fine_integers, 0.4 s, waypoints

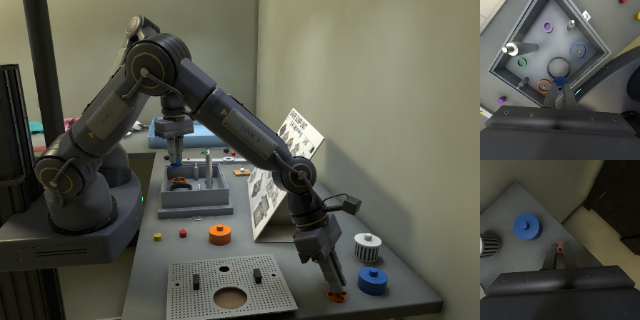R 590 -469 30, 35 -29 -89, -64 -77 0, 13. L 289 44 133, 0 1 -100, -79 -62 0, 14. Base. Camera 309 -995 451, 16 94 -30, 99 -17 1
58951,-46879,3022,27346,-9974,6553,1296,28866,4386,13343,-28198,13672,132,1368,0,0,0

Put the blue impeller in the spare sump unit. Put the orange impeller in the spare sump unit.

58951,-46879,3022,27404,-9867,6546,26,29515,-3835,9343,-27191,15709,8,4,22,18,2
